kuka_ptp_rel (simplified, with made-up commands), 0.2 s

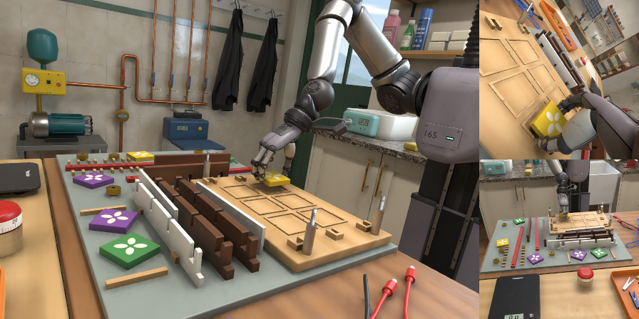R joints 143 22 17 121 60 29 -79, 495 -132 60, -1 -9 -100, 100 6 -1, 52, tips 15 7 105, 18 72 105, 4 72 105, -9 34 55. Torso joints 755. Base. Camera 915 397 261, -51 -82 -25, -86 50 12

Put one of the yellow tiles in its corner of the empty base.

PTP_REL {A1 -0.41, A2 -0.08, A3 0.07, A4 -0.20, A5 -0.41, A6 0.06, A7 0.37}
GRIP(36.9)
